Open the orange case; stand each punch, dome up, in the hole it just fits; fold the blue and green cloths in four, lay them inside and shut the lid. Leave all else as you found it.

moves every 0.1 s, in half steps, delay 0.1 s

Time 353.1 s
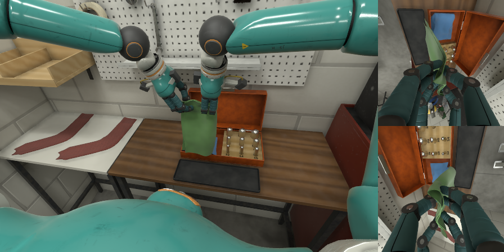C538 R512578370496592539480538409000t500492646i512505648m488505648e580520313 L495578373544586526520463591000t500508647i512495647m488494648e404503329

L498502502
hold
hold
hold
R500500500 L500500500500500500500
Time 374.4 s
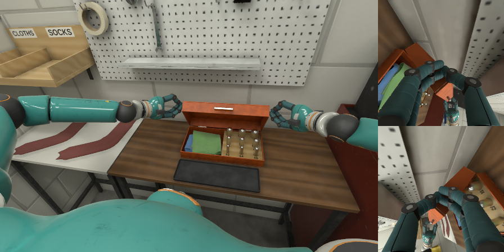C538 R575605395463534586514594469000t500495644i512504646m488503646e618560278 L484604416570533564525406522000t500506644i512498646m488499645e384558343

R484526461498498500500 L498530458
R484528465498498500500 L498532460498502502500
R484530467498498500500 L500534462t500499500m500498501
R486532469498500500500 L500536464498502502500
R487534471498500500500 L500538468496502502500
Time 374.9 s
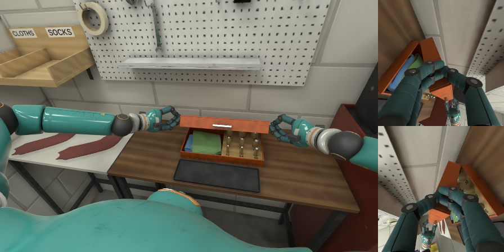C538 R572614383463537585515593466000t500495645i512504646m488503646e620570268 L482613404569536562527407524000t500507644i512498646m488499645e378562340

R489534475 L501536472
R489532480500498500500m500498499 L503534476498500502500
R489528484498498500500 L503532480
R491522488 L505526486
R492518492 L506522490498502500500
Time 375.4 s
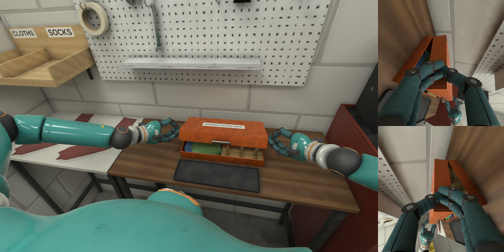C538 R571622378463539584516592464000t500495644i512504646m488504647e620575264 L480621399568538562529408525000t500507644i512498646m488498645e377566339

R494512496500500500500 L506514492
hold
R494500500
Lm500501500
hold
R494502500 L508502498
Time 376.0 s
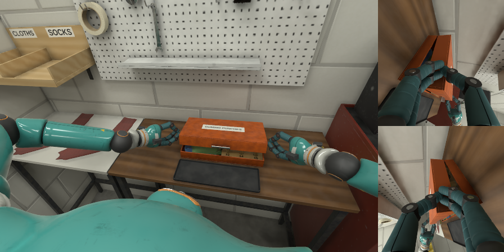C538 R571624377464539584516592464000t500495644i512504646m488504647e620578262 L480624398569539562529408526000t500506644i512498646m488497646e377569339

R494508498 L506508494
R494514494 L506516492m500502500
R494518494e496524492 L506518492498500500500t500499500
R494518494e496524492 L506518492
R494516496498500500500e496522496 L508518494500502502500
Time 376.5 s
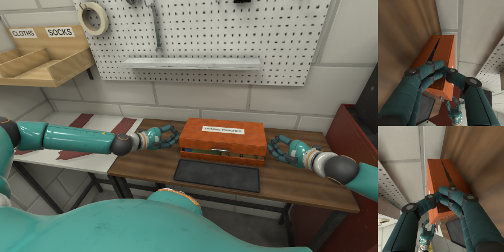C538 R570627376464540584516592464000t500495644i512504646m488504647e619581261 L480627397568539561529408527000t500506644i512498646m488497646e377571338

R494516496 L508518494
R494512498 L508514496
R494512498 L508512496
R494512498 L508514496498500500500
R494512498 L508514496
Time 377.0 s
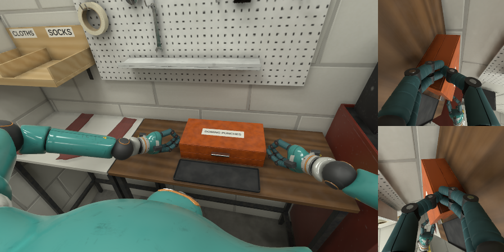C538 R570631375464541584517591463000t500495644i512504646m488504646e619585260 L480631396568540561530408526000t500506645i512498646m488498645e377574338

R494512498 L508512494
R494510500 L508510494
L508506496
hold
hold
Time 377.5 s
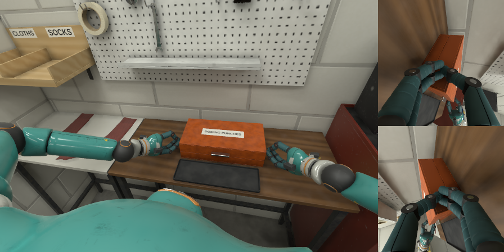C538 R570633375464541584516591463000t500494645i512504646m488502645e618587260 L480633395568541562530409527000t500507645i512498646m488499645e377575338

R502502500 L500502498
R510500498 L492500498
R522494493 L480496501
R527486487 L470486501
R527472481t500499500i500502500m500501500 L468470494t500501500i500498500m500498500
R523456475t500497500i500504500m500504500 L471454487t500503500i500495500m500495500
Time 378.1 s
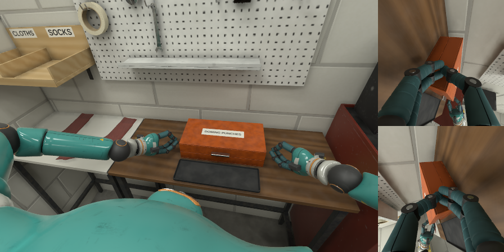C538 R574631372464540584516591463000t500494645i512504646m488503646e620579257 L475632395568541561530409527000t500507645i512498646m488498646e372572335

R517442469t500487501i500514501m500514501 L477442477t500513501i500485501m500486501
R508434464498500500500t500495501i500505501m500506501 L481434469t500504501i500494501m500493501
R502430458t500490500i500511500m500512500 L484430463t500510500i500489500m500488500
R498432454t500496500i500502500m500503500 L488432461t500503500i500497500m500497500
R496446460t500490500i500510500m500511500 L490444462t500510500i500489500m500489500
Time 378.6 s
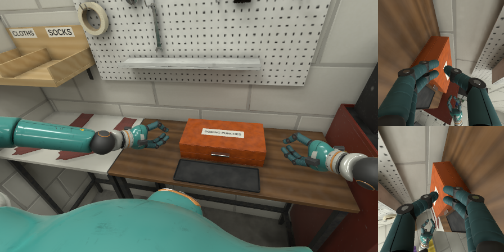C538 R577616364464541584516591462009t500486645i512513647m488512647e622564250 L470616388568541561530409527010t500515646i512488647m488488647e366559330

R496458466t500484500i500516500m500516500 L494458466t500516500i500483500m500484500
R497466470t500478500i500524500m500523500 L495468470t500522500i500476500m500476500
R497470474t500474500i500527500m500527500 L497470474t500526500i500473500m500473500
R497480484t500476500i500525500m500525500 L497482484t500523500i500476500m500475500e489502486
Rt500484500 Le487524489
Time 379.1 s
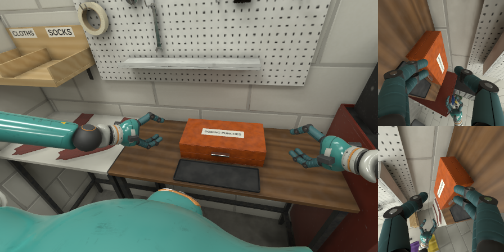C538 R576605355463541583517591462058t500462646i512537647m488536647e620552240 L468604379568541561531409527059t500539646i512463647m488463647e362550325

Le488534491
Le490534492
Le492536492
Le492536490
Le492538490
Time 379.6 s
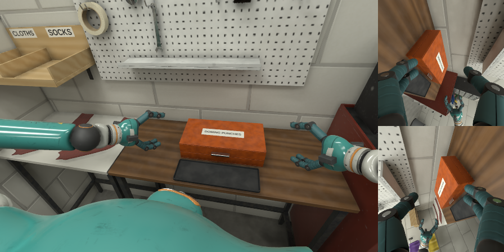C538 R576604354463541583516591462090t500446646i512553647m488553647e620551240 L468604379568541561531409527089t500554646i512448647m488447647e359558322

Le494542492
Le496542492
Le495544488
R500498498t500497500i500503500m500503500 L502500498t500503500i500497500m500498500e498540490
R499490488t500488500i500511500m500511500 L499492488t500512500i500489500m500489500e495522488
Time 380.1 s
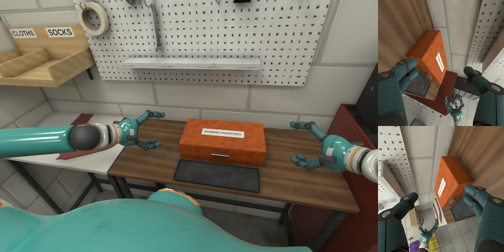C538 R576604354463541583516591463090t500446646i512553647m488553647e620551240 L468603379568541561530409527090t500554646i512448647m488447647e357569320

R497482474t500481500i500517500m500517500 L497482476t500519500i500481500m500483500e489498486
R496474468t500482499i500518499m500518499 L494474468t500518500i500482500m500482500e487482487
R496476466t500489499i500511499m500511499 L494476466t500511499e487480487
R494478466 L494478466t500505499e487480487
R497482472t500499500m500501500 L501482472500502500500t500501500i500499500m500499500e493522486
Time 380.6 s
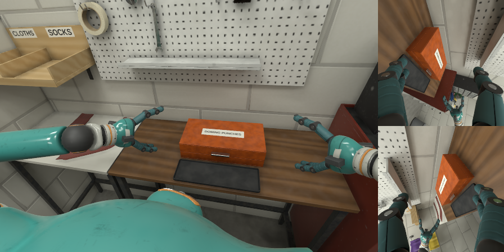C538 R575599348463541583516591462126t500425645i512573646m488573646e618545233 L467599372568541561530409527126t500574646i512427647m488427647e355569316

R497490480 L501492478e499584480
R498492490502500498500 L495496488500500500500e501582478
L494500498e501538488
R500500500500500500500 Le500508498
hold
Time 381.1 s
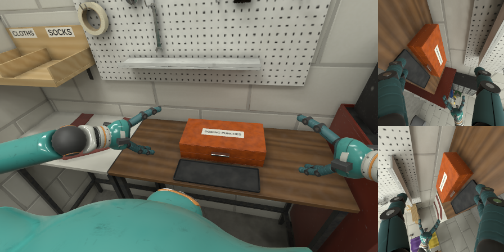C538 R574596343463541584517591463126t500424645i512574646m488574646e616542228 L466596367568541561531409527126t500576646i512426647m488426647e354581312

L500500500
hold
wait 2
R500502498
hold
hold
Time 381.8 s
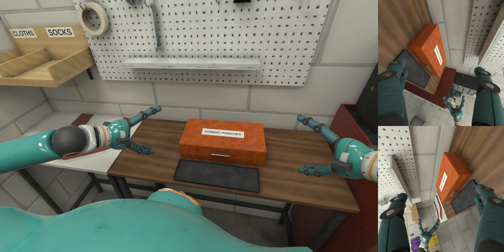C538 R574596343463541584517591463126t500424645i512574646m488574646e616543228 L466596367568541561531409527126t500575646i512426647m488426647e354581312

Le502510500
hold
hold
L500498500
hold
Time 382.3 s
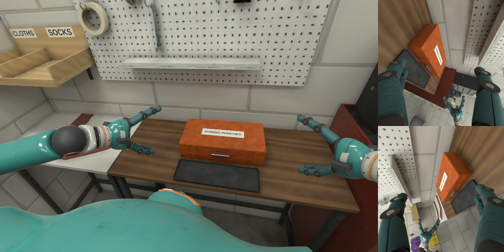C538 R574596343463541584517591463126t500424645i512574646m488574646e616543228 L466596367568541561531409527126t500575646i512426647m488426647e354582312

hold
hold
hold
hold
hold
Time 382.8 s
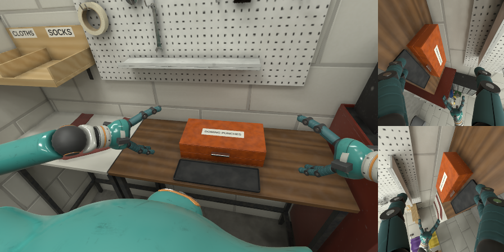C538 R574596343463541584517591463126t500424645i512574646m488574646e616543228 L466596367568541561531409527126t500575646i512426647m488426647e354582312

hold
hold
hold
hold
hold
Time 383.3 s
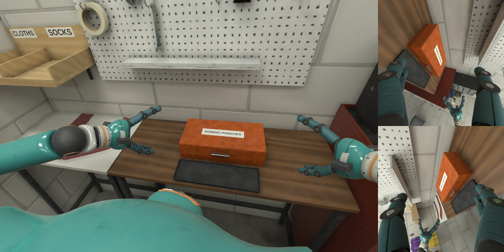C538 R574596343463541584517591463126t500424645i512574646m488574646e616543228 L466596367568541561531409527126t500575646i512426647m488426647e354582312

done
